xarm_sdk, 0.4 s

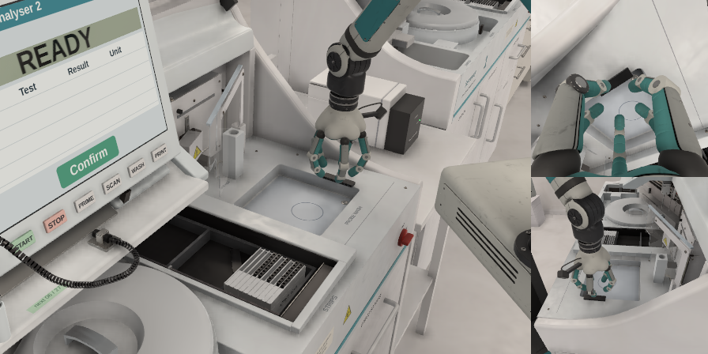R 574 203 79, 0 1 -100, -71 70 1, 54, tips 0 -35 146, 33 -11 147, 20 28 147, -20 28 147, -33 -11 147. Camera -553 695 792, 82 -24 -52, -26 -96 4
arm.set_servo_cartesian([574.3, 202.7, 79.2, 179.5, 0.2, -134.7])
arm.set_gripper_position(288)
arm.move_thumb(0.0, -35.0, 146.4)
arm.move_index(33.4, -10.8, 146.6)
arm.move_middle(20.5, 27.8, 146.9)
arm.move_ring(-20.5, 28.2, 146.9)
arm.move_little(-33.2, -10.8, 146.5)

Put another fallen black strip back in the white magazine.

arm.set_servo_cartesian([580.0, 195.3, 72.7, 187.0, -0.2, -135.0])
arm.set_gripper_position(289)
arm.move_thumb(0.0, -34.7, 147.0)
arm.move_index(34.1, -11.1, 146.8)
arm.move_middle(20.6, 27.9, 146.8)
arm.move_ring(-20.6, 28.3, 146.9)
arm.move_little(-33.2, -11.1, 146.3)
